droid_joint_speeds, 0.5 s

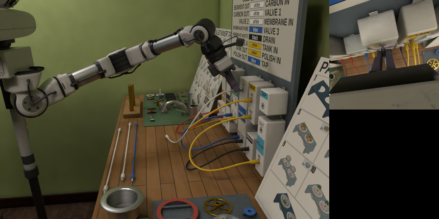R joints -32 104 78 69 -80 -83 -38, 951 -39 269, 50 0 -86, 0 -100 0, 11. Torso joints 637. Base. Camera 659 -950 505, 5 95 -31, 100 -6 -4

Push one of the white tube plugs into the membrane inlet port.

[0.09, -0.01, 0.01, -0.17, 0.02, 0.01, 0.09, 1.00, 0.000, -0.001, 0.000, 0.000]
